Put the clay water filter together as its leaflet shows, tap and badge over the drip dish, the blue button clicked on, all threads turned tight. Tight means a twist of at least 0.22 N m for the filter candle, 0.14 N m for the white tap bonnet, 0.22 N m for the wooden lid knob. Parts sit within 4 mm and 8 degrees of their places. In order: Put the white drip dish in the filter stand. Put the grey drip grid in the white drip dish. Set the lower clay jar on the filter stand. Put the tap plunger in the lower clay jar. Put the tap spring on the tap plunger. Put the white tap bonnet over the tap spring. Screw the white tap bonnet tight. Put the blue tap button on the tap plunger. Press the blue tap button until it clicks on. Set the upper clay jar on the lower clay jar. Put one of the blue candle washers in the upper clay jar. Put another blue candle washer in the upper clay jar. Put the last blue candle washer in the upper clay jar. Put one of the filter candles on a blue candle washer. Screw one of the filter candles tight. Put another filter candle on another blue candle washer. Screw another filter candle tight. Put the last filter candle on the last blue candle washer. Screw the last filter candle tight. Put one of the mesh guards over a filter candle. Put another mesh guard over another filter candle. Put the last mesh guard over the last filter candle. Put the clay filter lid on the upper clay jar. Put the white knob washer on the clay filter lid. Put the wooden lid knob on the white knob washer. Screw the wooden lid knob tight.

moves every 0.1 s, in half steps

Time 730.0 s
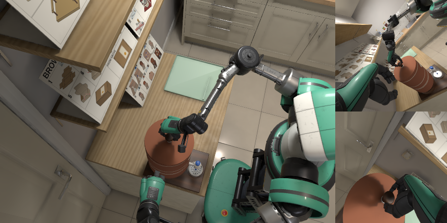C564 R499786363501600499413501548019t515523624i515569625m507545563r490542557l478541552e573734421 L487754306489595529475525407024t515473624i523433625m506434625r490460566l478460559e542770258

R501498499504610501500
R501496499503600500500t502512497i502487497r500501499l500500499e477510401
R501498499501568501500t501505499i501495499l500500499
Rt500499500i500501500r500499500l500500501
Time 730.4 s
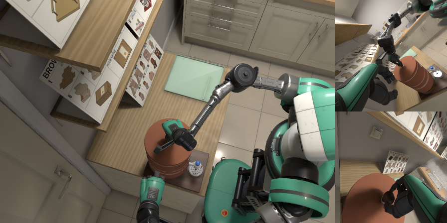C564 R500786363500600499461501592019t515523624i516569625m507545563r490543556l478541551e568735403 L487755305489595529475525407024t515473624i523433625m506434625r490460566l478460559e542770258

R501498501501480501500t500499500r500499501l500500501
R500498503500438500500t501498500i500501500
R500498503500408500500t500497500i500501500e523484588
R500500503500394500500t500496500i500503500
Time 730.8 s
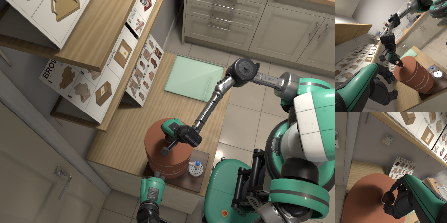C564 R499786363500600500439500579022t515521624i515571625m507545563r490542557l478541552e570734412 L487755305489595529475525407024t515473624i523433625m506434625r490460566l478460559e542770258

R501500501500386500500
R501500499499384499500t500499500i500503500m500499505r500500503l501498502e537516593
R500500500499384499500m500498507r500499504l500499503
R500500500499384499500m500498508r500499503l501498504
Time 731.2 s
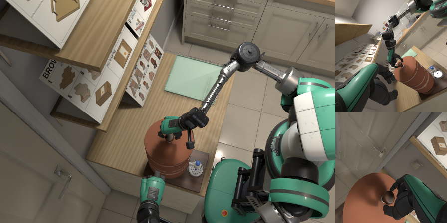C564 R500786363501600501400501502026t515518624i515575625m507544567r490541559l478540553e577736431 L487755306489595529475525407024t515473624i523433625m506434625r490460566l478460559e542770258

R500500500497388500500m500500506r500499505l501499505e521538547
R497500500497394500500r500499505
R497498500497398500500m500501502
R499500499497398500500l500500502
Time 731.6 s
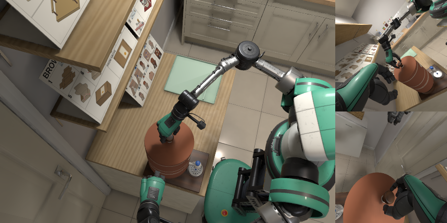C564 R500786363501600501426501433026t515518624i515575625m507543573r491540565l479539558e579745436 L487755306489595529475525407024t515473624i523433625m506434625r490460566l478460559e542770258

R500500500497394500500m500500501r500500501
R500500500500388500500
R501500499500388500500t500504500i500496500
R500500497500398500500
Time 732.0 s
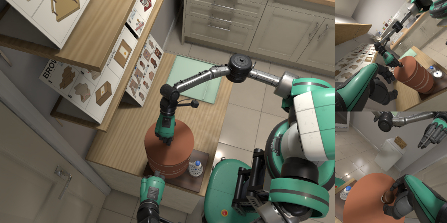C564 R499786363500600500493500400025t515519624i515574625m507543574r491540566l479539560e571752424 L487755306489595529475525407024t515473624i523433625m506434625r490460566l478460559e542770258

R500498497500418500500t500504500i500496500
R501498499500452500500t500504500i500496500
Rt500499500i500496500
Rt500504499i500496499l500500499
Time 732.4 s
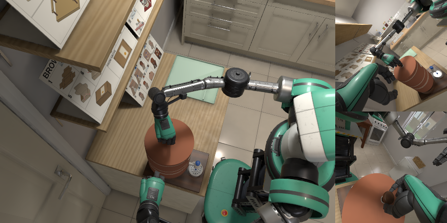C564 R499786363500600499531499405021t516521624i515570625m507543574r491540566l479539560e567750408 L487755305489595529475525407024t515473624i523433625m506434625r490460566l478460559e542770258

Rt500511498i501491498m500500497r500500497l500500498
Rt501516497i502487497l501500497
Rm500500497r500500497
R500500500501524501500t501515497i502485496m500500497r500500497l501501497e509502545
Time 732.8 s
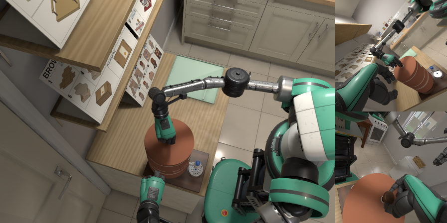C564 R500786363500600499530499405018t515523624i515569625m507544571r491540563l479539557e566750408 L487755306489595529475525407024t515473624i523433625m506434625r490460566l478460559e542770258

R501500501501558501500m500500497
R501500504500588500500m500500497r499500497l500500498
R500502503500604500500m500500497r499500497l500500498e545496607
R500502503499610501500
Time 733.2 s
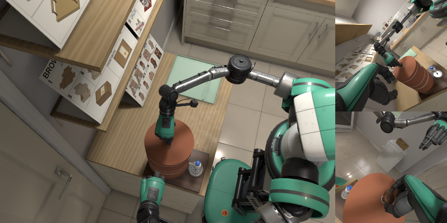C564 R499786363501600501478501403018t514523624i516569625m507544567r490540559l479539554e573751427 L487755306489595529475525407024t515473624i523433625m506434625r490460566l478460559e542770258

R501500501499608501500t503515497m500500497r500501498l500501498
R501500501499606501500
R499500501501604501500e517446514
R499500501501602501500m500501498r500501499l500501499
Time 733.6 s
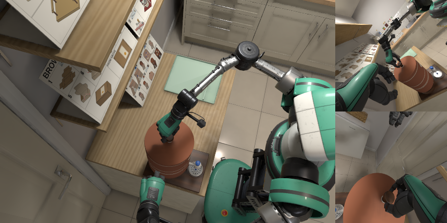C564 R500786363501600500417500444018t514524624i516569625m507544565r490541558l479540552e579743437 L487755306489595529475525407024t515473624i523433625m506434625r490460566l478460559e542770258

R500500500501606501500
R500500500501612501500e480452449
R499500501501616501500t503514497r500501499l500501499
R499500501501618501500e465472414
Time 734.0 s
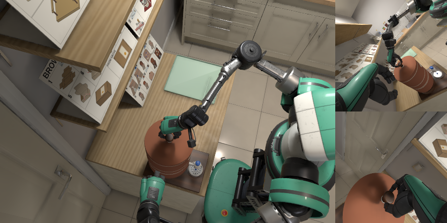C564 R500786363500600499400500506018t515524624i516569625m507545563r490541557l478541552e576734428 L487755306489595529475525407024t515473624i523433625m506434625r490460566l478460559e542770258

R500498500501618501500
R500498500503614500500e465496394
R500498500501606499500
R500498500501590499500t502511498i501490498r500501500e474530412
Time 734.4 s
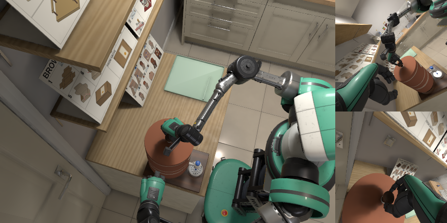C564 R500786363500600499442500581018t515523624i516569625m507545563r490542556l478542551e569733409 L487755305489595529475525407024t515473624i523433625m506434625r490460566l478460559e542770258

R500498500501556499500t501503499i500497499r500501500
R500498500501516499500t500499500i500501500r500499500
R501498501500468500500t501499500i500501500r500499500
R501500501500428500500t501499500i500502500
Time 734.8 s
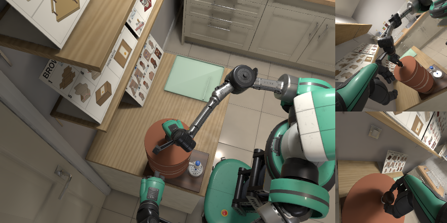C564 R499786363500600500455500589021t515522624i515571625m507545563r490542556l478542551e568736405 L487755305489595529475525407024t515473624i523433625m506434625r490460566l478460559e542770258

R501500501500402500500t500498500i500502500
R501500501499390499500t500496500i501504500e531494599
R500500500499384499500t500497500i500502500
R500500500499382499500i500502500m500499504r500499502l500499501
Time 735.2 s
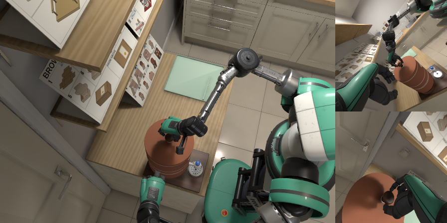C564 R499786363501600500407500536026t515518624i516574625m507545563r490542556l478542551e573735424 L487755306489595529475525407024t515473624i523433625m506434625r490460566l478460559e542770258

R501502499497384500500m500500506r500499506l501498505e534528576
R500500500497386500500m500500506r500499505l500498503
R500500500497388500500i500501500m500500506l501498505
R499498501497392500500m500499505r500500502l500499504
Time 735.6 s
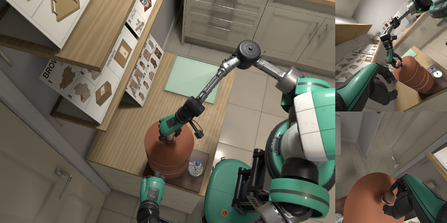C564 R500786363501600501409501458027t515518624i515575625m507544570r490541561l478540555e579742436 L487755306489595529475525407024t515473624i523433625m506434625r490460566l478460559e542770258

R499500499497394500500
R499500499499394499500m500500502r500500502l500500502
R499500499499392499500r500500502l501500502
R499500499499388499500t500501500r500500503
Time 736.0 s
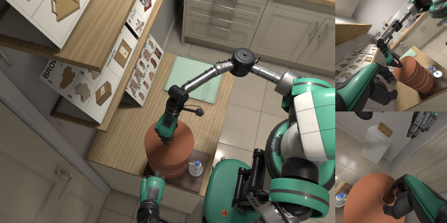C564 R499786363500600501462501408027t515518624i515575625m507543574r491540564l478539559e575751431 L487755306489595529475525407024t515473624i523433625m506434625r490460566l478460559e542770258

R500500497497392500500t500505500i500496500e453500400
R500498497499402501500
R501496499500432500500t499505500
Rt499504500i499496500
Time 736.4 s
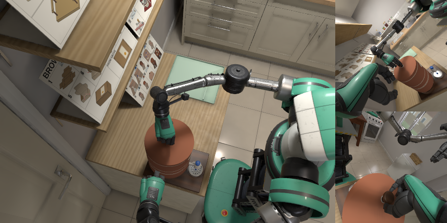C564 R499786363500600499527499404021t516521625i516572625m507544574r491540566l479539560e567750411 L487755305489595529475525407024t515473624i523433625m506434625r490460566l478460559e542770258

R501500501503516500500t499500500
R500502503503556503500t500501499i500499500
R501502504501586501500t500508498i501496499r500500499l500500499e537510613
R501500504500604500500t502514498i502490498m500500497r500500497l500500497
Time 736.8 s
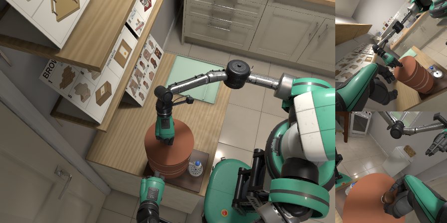C564 R499786363500600501497501400020t515522624i515570625m507544574r491540566l479539560e571752422 L487755305489595529475525407024t515473624i523433625m506434625r490460566l478460559e542770258

R501500501499610501500t502516497i502485496
R500500500500610503500m500500497r499500497l501500497
R500500500500608503500t503514497i502483496m500500497r499500497l501501497e530452541
R500500500500606503500i501484496m500500497
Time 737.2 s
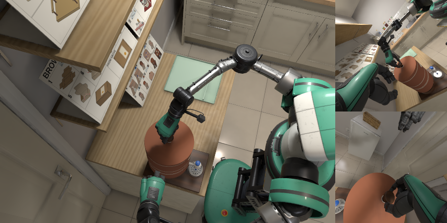C564 R499786363501600500429501430018t514524624i516570625m507544570r490540562l479539556e578746436 L487755306489595529475525407024t515473624i523433625m506434625r490460566l478460559e542770258

R500500500500606503500m500500497r500500497l500500498
R500500500501610501500m500500497r500501497l500500498e491450472
R500500500501614501500
R499498501501616501500m500500497r500501498l500501498e469460426
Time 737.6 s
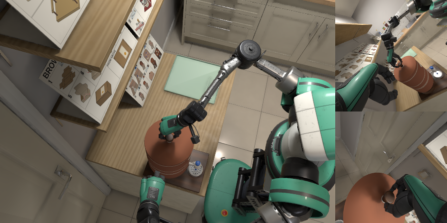C564 R500786363501600500400501498018t515524624i515570625m507544566r490541558l479540553e577736432 L487755306489595529475525407024t515473624i523433625m506434625r490460566l478460559e542770258

R499498501501616501500
R500498503503618503500
R501498501504614501500m500501498r500501498l500501499e466496395
R500496500503606500500e469516398
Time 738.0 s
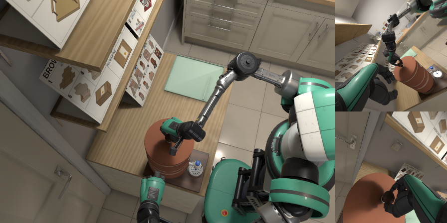C564 R500786363500600499430501571018t515524624i515569625m507544564r490542557l478541552e570733414 L487755305489595529475525407024t515473624i523433625m506434625r490460566l478460559e542770258

R500496500503588500500t501510498i502490498r500501499
R501498501501552501500t500502500i500498500m500499501r500499501l500499501
R501498501501510501500t501499500i500501500
R501498501500462500500t501499500i500501500
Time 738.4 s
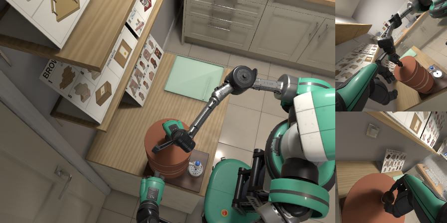C564 R500786363500600500462500593020t515522625i515571625m507544564r490541557l478541552e567737403 L487755305489595529475525407024t515473624i523433625m506434625r490460566l478460559e542770258

R500500503500424500500t501498500i500502500
R500500503500398500500t500497500i500502500
R501500501500388500500t500496500i500504500
R500500500499384499500i500502500e537512599
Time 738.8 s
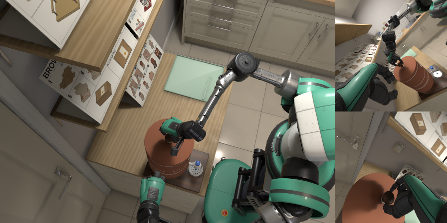C564 R499786363500600500415500552024t515519625i515574625m507544564r490541557l478540552e572736420 L487755306489595529475525407024t515473624i523433625m506434625r490460566l478460559e542770258

R500500500499384499500i500501500m500500504r500500503l501500502
R501500499499384499500i500501500m500500506r500499503e535526575
R501500499497386500500m500500506l501499505
R500500500497388500500m499500506r500500505
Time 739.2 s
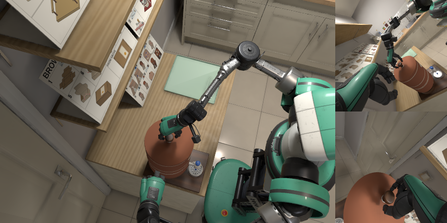C564 R500786363501600501403501474027t515518624i515575625m507543569r490540560l479540555e578741435 L487755306489595529475525407024t515473624i523433625m506434625r490460566l478460559e542770258

R499502501497392500500r500500505l500499504
R497500500497394500500m500500503
R499500499497394500500r500500502l500500502
R499500499497390500500
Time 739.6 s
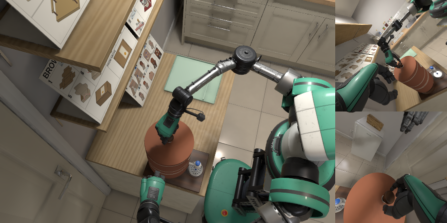C564 R500786363501600501447501415027t515518624i515576625m506543574r490540565l478539559e577750434 L487755306489595529475525407024t515473624i523433625m506434625r490460566l478460559e542770258

R500500497500388500500t499502500i500498500r500500501
R500498497500394500500t499505500i500495500
R501498499500404500500i500495500
R501498499500434500500t500505500i500495500
